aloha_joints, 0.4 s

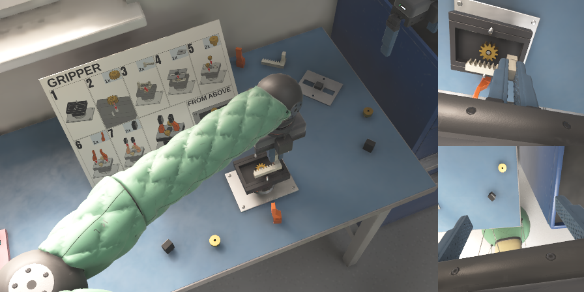R joints 109 52 -91 115 -74 97 -115, 669 -214 287, 0 0 -100, 0 -100 0, 110. L joints 107 42 -108 119 98 -78 67, 658 113 116, 0 0 -100, -14 -99 0, 9. Torso joints 519. Camera 257 396 969, 49 -19 -85, -48 -87 -8
[1.874, 0.728, -1.885, 2.078, 1.712, -1.365, 1.162, 0.08, 1.908, 0.902, -1.595, 2.015, -1.285, 1.695, -2.012, 1.00, 0.519]

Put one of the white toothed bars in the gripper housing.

[1.868, 0.728, -1.888, 2.080, 1.700, -1.359, 1.170, 0.00, 1.908, 0.902, -1.595, 2.015, -1.285, 1.695, -2.013, 1.00, 0.519]
